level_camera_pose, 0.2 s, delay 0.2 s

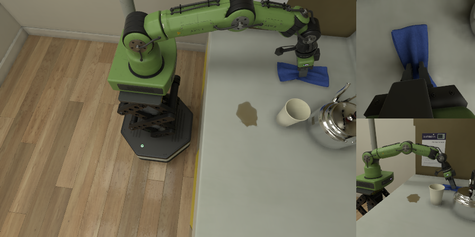R 530 684 495, 44 90 -7, -16 0 -99, 20. Camera 706, 0 93 38, 100 0 0
R632671374544590493484500401020

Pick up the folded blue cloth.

R628667372543590493484500401005
